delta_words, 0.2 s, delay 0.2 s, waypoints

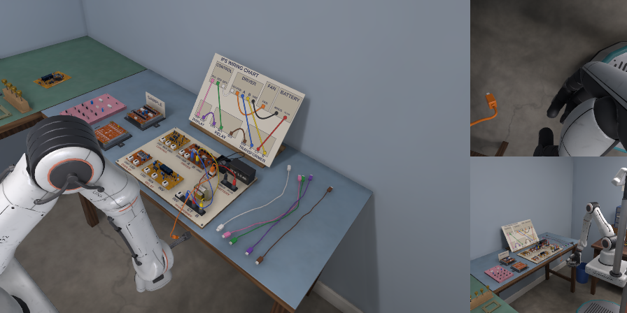R -176 1009 610, -44 48 76, 32 87 -36, 8, tips 25 45 155, 25 88 157, 9 62 105, -14 57 94, -30 55 85. Base. Camera 1719, 7 66 74, 99 -11 0

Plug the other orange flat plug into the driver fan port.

R right 12 up 2 away 7 tipaway 5 cw 11 tipleft 12 open 1t500500500i500500500m500500500r500500500l501500499 B500501500
